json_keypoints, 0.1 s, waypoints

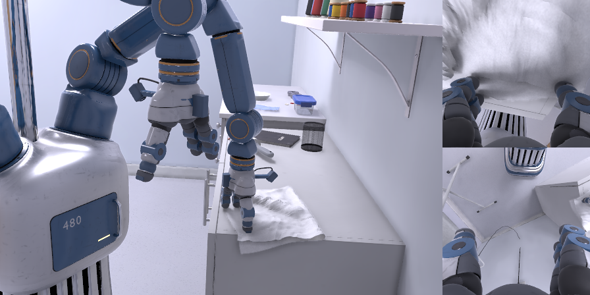R 490 -80 1120, 0 0 -100, 0 100 0, 115, tips 0 -72 116, 15 70 117, -15 70 117. L 405 272 872, -1 1 -100, 75 -66 -2, 106, tips 0 67 115, 15 -62 117, -15 -62 117. Camera 891 -589 1336, -51 81 -29, 84 55 5
{"right": {"points": [489.7, -79.7, 1240.5, 489.6, -147.0, 1120.5, 489.6, -12.4, 1120.5], "thumb": [0.0, -71.6, 115.8], "index": [15.3, 70.4, 117.4], "middle": [-15.3, 70.4, 117.4]}, "left": {"points": [406.9, 270.7, 991.8, 452.7, 230.4, 870.7, 357.7, 313.5, 873.0], "thumb": [0.0, 66.9, 115.4], "index": [15.0, -61.7, 117.5], "middle": [-15.3, -62.1, 117.5]}}

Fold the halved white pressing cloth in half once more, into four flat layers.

{"right": {"points": [489.5, -79.5, 1240.6, 489.4, -146.8, 1120.6, 489.5, -12.2, 1120.6]}, "left": {"points": [408.9, 268.2, 990.1, 456.5, 225.8, 868.4, 356.1, 314.1, 871.9], "thumb": [0.0, 70.8, 114.7], "index": [15.0, -65.0, 117.4], "middle": [-15.3, -64.0, 117.7]}}
